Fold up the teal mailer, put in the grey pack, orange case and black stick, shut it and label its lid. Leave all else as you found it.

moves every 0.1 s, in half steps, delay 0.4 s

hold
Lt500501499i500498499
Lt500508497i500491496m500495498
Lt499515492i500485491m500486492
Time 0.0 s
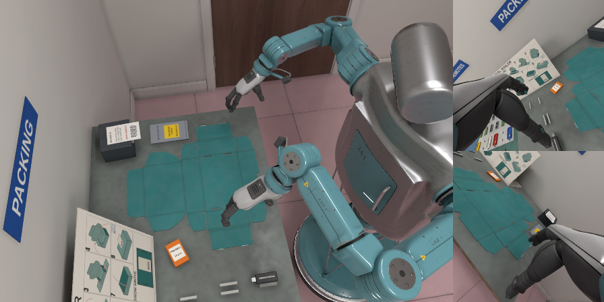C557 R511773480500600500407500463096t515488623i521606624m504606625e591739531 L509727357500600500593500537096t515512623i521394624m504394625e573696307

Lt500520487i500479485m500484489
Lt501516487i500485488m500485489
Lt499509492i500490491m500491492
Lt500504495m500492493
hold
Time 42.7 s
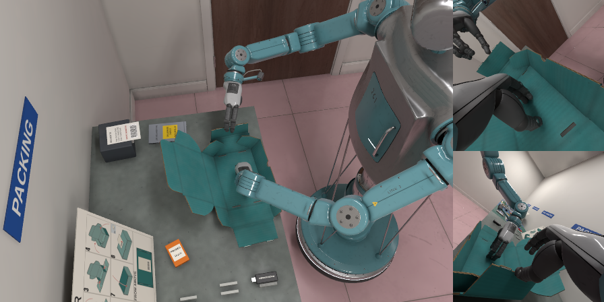C557 R498763454491586450488450414041t515519624i521576625m504576625e564739529 L508799414494600500518501402042t515482624i521425625m504425625e573736358

R505500482535482503500 L499406488502492496500t500501500i500501500e494466456
R506502480535482503500 L503414477506484492500t499502500i499503499
R504508475532480504500 L506444464509478487500
R506516467530482503500 L506470455513474484500
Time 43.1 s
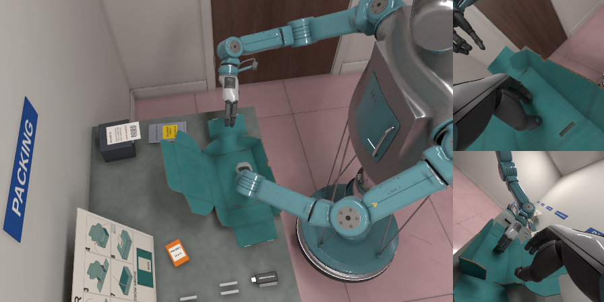C557 R498762454495595468501468405042t515519624i521576625m504576625e556733526 L508795413495600499519500402042t516480624i521422626m504425625e573734354

R513534446522486501500 L508486455514470483500t500501500
R518552428513492500500 L508492455513470484500t500501500m500499500
R516568432 L507494454513470484500t500501500
R511574449 L507496454513470484500
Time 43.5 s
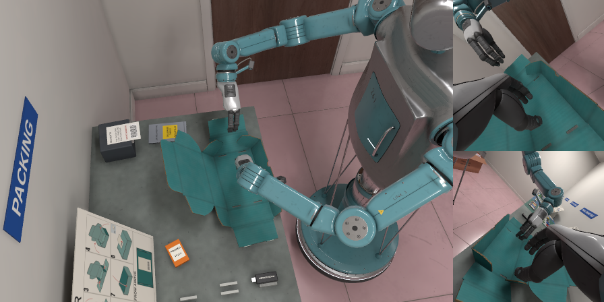C557 R499763450495600491515492401042t515518624i521576625m504576625e549728518 L510780408502600504531503405042t515481624i521424626m504425625e575730345

R505572473 L508494455514470483500
R503570490 L508494455514472483500t500501500i500499500
R501568498 L507494454513472484500
R500568500 L507496454513470484500
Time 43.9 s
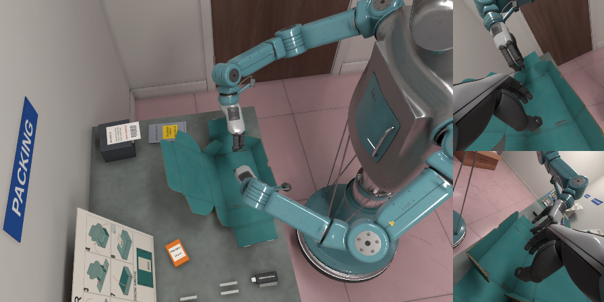C557 R502775437495600500520501402042t515518624i521576625m504576625e549731506 L512778398511598516552508415043t515482624i521424625m504424625e581732337

R500564500 L509494453514470483500
R501556498 L509494453513470484500t500501500i500499500m500499500
R500542500 L508494455513472484500e530492469
R500528500 L508496455513472484500
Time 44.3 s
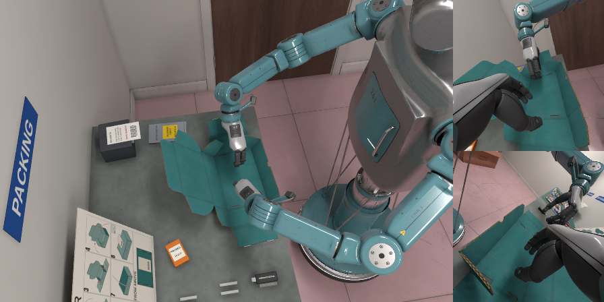C557 R503789435495600500520501402042t515518624i521576625m504576625e551736502 L514776389518594529570508429044t515483624i521424625m504424625e588732330

L511496454514470483500
L509496457513472484500t500501500
Ri500501501 L504496468508480489500
R500516504t499500500 L501500482504488493500
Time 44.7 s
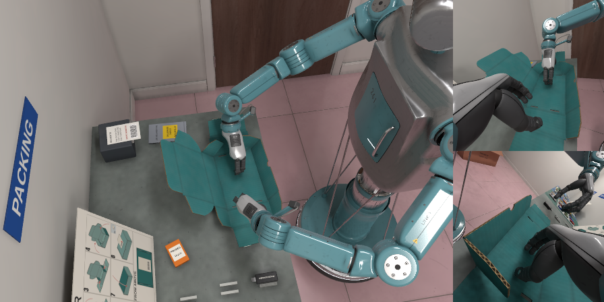C557 R503799434495600499520500402042t515518624i521575625m504576625e552738499 L516774380521588542584505446045t515483624i521423625m504423625e594731324

L499500493502496496500
hold
Rt499501500i500502501 L498502499
L497502501500500500500
